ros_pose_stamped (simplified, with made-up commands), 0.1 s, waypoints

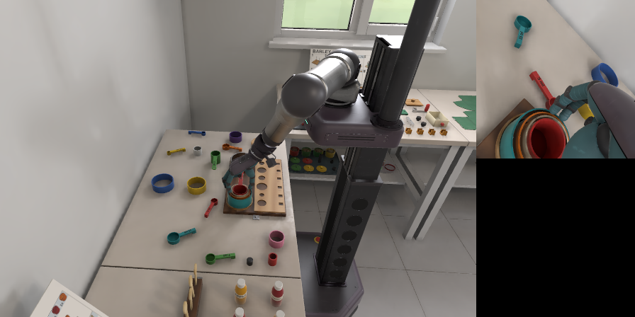R 364 106 86, -1 -1 -100, 98 18 -1, 62, tips 15 8 124, 24 85 126, 6 85 125, -10 41 66, -21 39 60. Base. Camera 348 966 845, 2 -81 -59, -100 -4 2
pose: {position: {x: 0.3642, y: 0.1055, z: 0.0860}, orientation: {x: 0.639, y: 0.769, z: -0.004, w: 0.000}}
gripper: {position: 0.0619}
thumb: {thumb_x: 0.0148, thumb_y: 0.0084, thumb_z: 0.1243}
index: {index_x: 0.0240, index_y: 0.0854, index_z: 0.1255}
middle: {middle_x: 0.0063, middle_y: 0.0852, middle_z: 0.1253}
ring: {ring_x: -0.0101, ring_y: 0.0406, ring_z: 0.0658}
little: {little_x: -0.0211, little_y: 0.0393, little_z: 0.0595}
base: {forward: 0.0000, left: 0.0000, turn_left: 0.000}

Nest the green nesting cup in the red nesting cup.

pose: {position: {x: 0.3715, y: 0.0886, z: 0.1133}, orientation: {x: 0.642, y: 0.767, z: -0.004, w: 0.001}}
gripper: {position: 0.0652}
thumb: {thumb_x: 0.0148, thumb_y: 0.0067, thumb_z: 0.1243}
index: {index_x: 0.0240, index_y: 0.0870, index_z: 0.1255}
middle: {middle_x: 0.0063, middle_y: 0.0870, middle_z: 0.1253}
little: {little_x: -0.0214, little_y: 0.0393, little_z: 0.0590}
base: {forward: 0.0008, left: -0.0005, turn_left: 0.000}
